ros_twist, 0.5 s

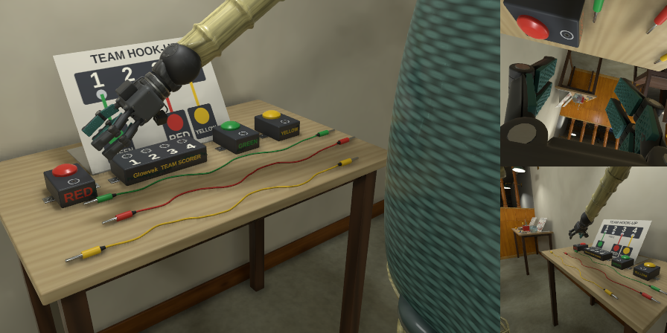R 701 333 143, 10 81 -58, -99 13 0, 78. Camera -206 616 513, 73 -53 -43, -60 -80 -1

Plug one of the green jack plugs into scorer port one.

twist: {linear: {x: -0.001, y: -0.010, z: -0.082}, angular: {x: 0.40, y: -0.05, z: 0.00}}
gripper: {position: 0.056}
